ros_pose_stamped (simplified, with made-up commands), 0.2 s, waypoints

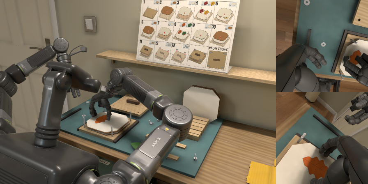R 525 110 60, 0 0 -100, -1 100 0, 60, tips 15 9 125, 24 85 126, 6 84 125, -10 40 66, -22 39 59. L 527 246 149, -51 -72 -46, -35 -32 88, 37, tips 14 -21 124, 24 -73 125, 6 -73 125, -10 -41 66, -21 -39 59. Base. Camera -238 -512 578, 80 46 -39, 49 -87 -1
right_pose: {position: {x: 0.5246, y: 0.1101, z: 0.0599}, orientation: {x: 0.003, y: -1.000, z: -0.001, w: 0.001}}
right_gripper: {position: 0.0603}
right_thumb: {thumb_x: 0.0146, thumb_y: 0.0093, thumb_z: 0.1246}
right_index: {index_x: 0.0241, index_y: 0.0847, index_z: 0.1256}
right_middle: {middle_x: 0.0062, middle_y: 0.0843, middle_z: 0.1254}
right_ring: {ring_x: -0.0101, ring_y: 0.0401, ring_z: 0.0656}
right_little: {little_x: -0.0217, little_y: 0.0388, little_z: 0.0593}
left_pose: {position: {x: 0.5267, y: 0.2461, z: 0.1494}, orientation: {x: 0.801, y: -0.299, z: -0.133, w: 0.502}}
left_gripper: {position: 0.0366}
left_thumb: {thumb_x: 0.0145, thumb_y: -0.0210, thumb_z: 0.1240}
left_index: {index_x: 0.0241, index_y: -0.0725, index_z: 0.1249}
left_middle: {middle_x: 0.0063, middle_y: -0.0727, middle_z: 0.1249}
left_ring: {ring_x: -0.0099, ring_y: -0.0405, ring_z: 0.0660}
left_little: {little_x: -0.0213, little_y: -0.0390, little_z: 0.0595}
base: {forward: 0.0000, left: 0.0000, turn_left: 0.000}

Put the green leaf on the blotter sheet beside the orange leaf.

right_pose: {position: {x: 0.5238, y: 0.1071, z: 0.0647}, orientation: {x: -0.006, y: -1.000, z: 0.000, w: -0.002}}
right_thumb: {thumb_x: 0.0147, thumb_y: 0.0092, thumb_z: 0.1245}
right_index: {index_x: 0.0240, index_y: 0.0845, index_z: 0.1256}
right_middle: {middle_x: 0.0061, middle_y: 0.0841, middle_z: 0.1254}
right_ring: {ring_x: -0.0096, ring_y: 0.0405, ring_z: 0.0654}
right_little: {little_x: -0.0207, little_y: 0.0388, little_z: 0.0590}
left_gripper: {position: 0.0361}
left_thumb: {thumb_x: 0.0146, thumb_y: -0.0212, thumb_z: 0.1239}
left_index: {index_x: 0.0241, index_y: -0.0726, index_z: 0.1249}
left_middle: {middle_x: 0.0063, middle_y: -0.0728, middle_z: 0.1248}
left_ring: {ring_x: -0.0100, ring_y: -0.0406, ring_z: 0.0654}
left_little: {little_x: -0.0210, little_y: -0.0390, little_z: 0.0595}
base: {forward: 0.0000, left: -0.0002, turn_left: 0.000}
